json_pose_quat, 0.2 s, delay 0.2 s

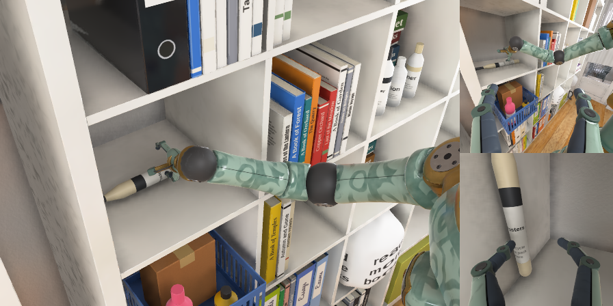R 553 -351 79, 58 -62 -52, 36 -38 86, 48, tips 0 -30 97, 0 29 97. L 362 96 149, -3 -100 -7, -100 3 1, 83, tips 0 50 96, 0 -49 97. Camera 303 435 740, 11 -78 -62, -99 -13 0
{"right": {"position": [0.553, -0.351, 0.079], "rotation": [0.457, 0.810, 0.322, 0.179], "gripper": 0.048, "thumb": [0.000, -0.030, 0.097], "index": [0.000, 0.029, 0.097]}, "left": {"position": [0.362, 0.096, 0.149], "rotation": [0.490, 0.511, -0.523, 0.474], "gripper": 0.083, "thumb": [0.000, 0.050, 0.096], "index": [0.000, -0.049, 0.097]}}

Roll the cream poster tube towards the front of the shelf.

{"right": {"position": [0.588, -0.384, 0.076], "rotation": [0.547, 0.752, 0.298, 0.215], "gripper": 0.049, "thumb": [0.000, -0.031, 0.097], "index": [0.000, 0.030, 0.097]}}
